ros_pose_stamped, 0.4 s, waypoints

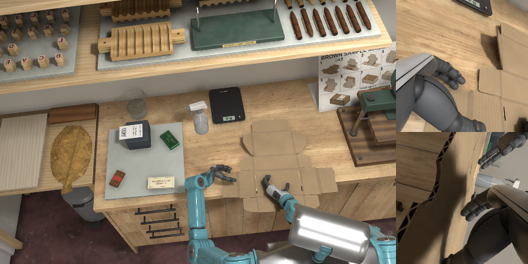R 493 -5 11, 76 -36 -54, 47 88 8, 74, tips 9 3 124, 18 92 125, 4 91 125. L 545 203 41, -8 -89 -44, -86 -16 48, 70, tips 15 -5 124, 21 -89 125, 4 -90 125. Base. Camera -240 290 1676, 54 2 -84, -8 -99 -8
right_pose: {position: {x: 0.4934, y: -0.0052, z: 0.0115}, orientation: {x: 0.232, y: 0.845, z: -0.084, w: 0.474}}
right_gripper: {position: 0.0739}
right_thumb: {thumb_x: 0.0090, thumb_y: 0.0026, thumb_z: 0.1243}
right_index: {index_x: 0.0179, index_y: 0.0919, index_z: 0.1249}
right_middle: {middle_x: 0.0041, middle_y: 0.0911, middle_z: 0.1253}
left_pose: {position: {x: 0.5450, y: 0.2031, z: 0.0406}, orientation: {x: 0.725, y: -0.442, z: 0.235, w: 0.472}}
left_gripper: {position: 0.0701}
left_thumb: {thumb_x: 0.0152, thumb_y: -0.0045, thumb_z: 0.1242}
left_index: {index_x: 0.0209, index_y: -0.0891, index_z: 0.1255}
left_middle: {middle_x: 0.0038, middle_y: -0.0901, middle_z: 0.1250}
base: {forward: 0.0000, left: 0.0000, turn_left: 0.000}

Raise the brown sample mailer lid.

right_pose: {position: {x: 0.4936, y: -0.0084, z: 0.0092}, orientation: {x: 0.235, y: 0.848, z: -0.091, w: 0.466}}
right_gripper: {position: 0.0715}
right_thumb: {thumb_x: 0.0152, thumb_y: 0.0047, thumb_z: 0.1251}
right_index: {index_x: 0.0214, index_y: 0.0908, index_z: 0.1259}
right_middle: {middle_x: 0.0041, middle_y: 0.0913, middle_z: 0.1253}
left_pose: {position: {x: 0.5663, y: 0.2007, z: 0.0398}, orientation: {x: 0.727, y: -0.440, z: 0.231, w: 0.473}}
left_gripper: {position: 0.0679}
left_thumb: {thumb_x: 0.0153, thumb_y: -0.0038, thumb_z: 0.1238}
left_index: {index_x: 0.0213, index_y: -0.0889, index_z: 0.1257}
left_middle: {middle_x: 0.0029, middle_y: -0.0872, middle_z: 0.1247}
base: {forward: 0.0001, left: 0.0000, turn_left: 0.000}
